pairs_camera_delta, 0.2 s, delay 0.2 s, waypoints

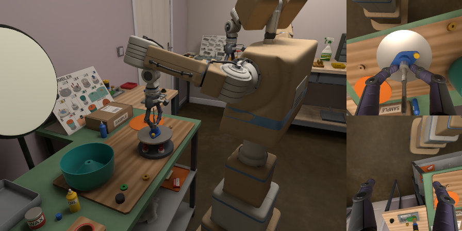R 328 -274 1302, 1 90 44, -62 36 -70, 126, tips 0 -74 146, 0 74 147. L -88 36 1025, 1 90 45, -57 37 -73, 26, tips 0 21 146, 0 -21 147. Base. Camera 1495, -1 -90 -45

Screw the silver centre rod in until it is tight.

R: position x=+0 y=-1 z=+0 rotation rx=+0.1 ry=+0.0 rz=+0.0 | L: position x=+0 y=+0 z=+0 rotation rx=-0.4 ry=-45.5 rz=-22.7 grip=-1 thumb thumb_x=+0 thumb_y=+0 thumb_z=+0 index index_x=+0 index_y=+0 index_z=+0 | base forward=+0 left=+0 turn_left=+0.1
